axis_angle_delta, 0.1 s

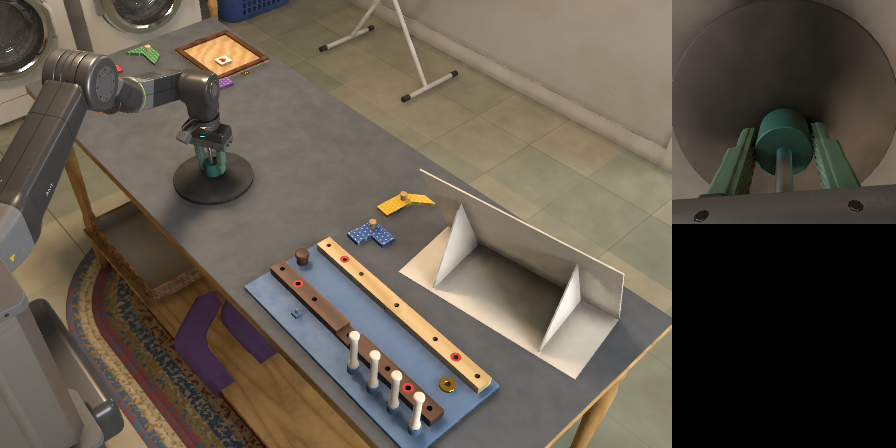R 416 -634 42, -1 1 -100, 87 50 0, 42. Camera -813 -10 1128, 56 -46 -69, -64 -77 0

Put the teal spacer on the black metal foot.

position: 0.0 0.0 0.0; rotation: -0.79 -0.61 0.02 0.1; gripper: 6.4
